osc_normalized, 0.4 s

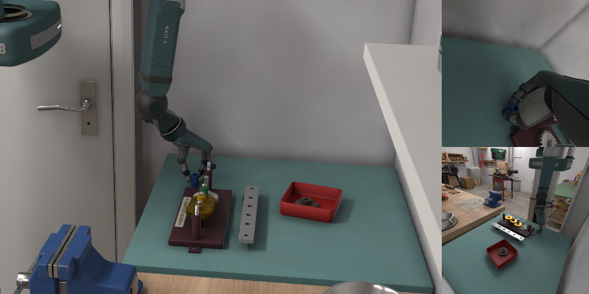R 449 208 28, 0 0 -100, 90 44 0, 11, tips 15 32 124, 21 58 125, 4 59 125. Camera 639 -1455 775, -7 93 -37, 100 9 3

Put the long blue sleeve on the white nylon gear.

[0.006, -0.015, 0.228, -0.003, 0.001, -0.014, 1.00, -0.002, 0.010, -0.004, 0.004, -0.008, -0.001, -0.001, -0.006, 0.000]
